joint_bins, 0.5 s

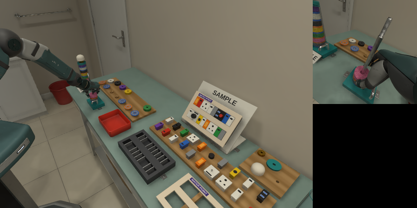R joints -81 49 94 -6 35, 130 665 74, -31 23 -92, 59 81 0, 29, tips 15 16 124, 15 76 126, 6 45 63. Torso joints 641. Base. Camera 762 -243 718, -19 79 -58, 98 22 -1

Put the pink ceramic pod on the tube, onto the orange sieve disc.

128 129 128 127 128 97 128 119 129 127 137 129 128 128 129 128 128 128 128
